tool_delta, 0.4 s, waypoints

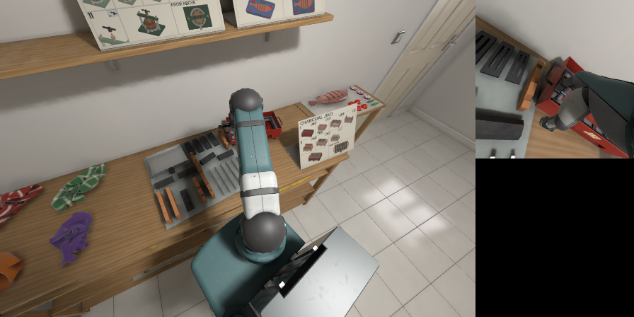R -33 788 766, 1 99 -16, -12 16 98, 48, tips 15 14 124, 23 73 125, 4 80 125. Base. Head -38 53. Camera 896, 0 80 60, 100 0 0

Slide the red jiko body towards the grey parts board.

R493499464499499500501t500501500i500503501m500500500 B500500500
